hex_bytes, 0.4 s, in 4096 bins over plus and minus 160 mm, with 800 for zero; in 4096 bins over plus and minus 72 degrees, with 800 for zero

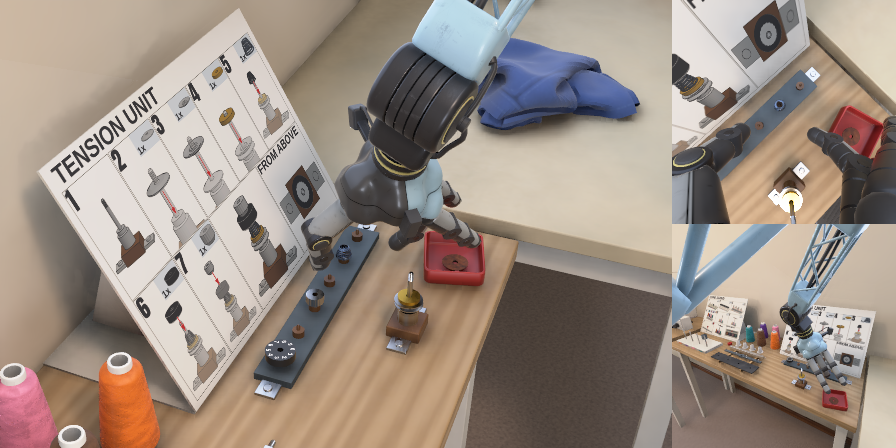R 49 713 963, -15 92 37, 93 0 38, 77, tips 0 -58 176, 30 124 157, 0 42 178, -30 124 157. Camera 778, 1 58 82, 100 -2 0

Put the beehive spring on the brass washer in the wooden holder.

92E7DC8C88F990263AB31800891800800800800800759801800800800
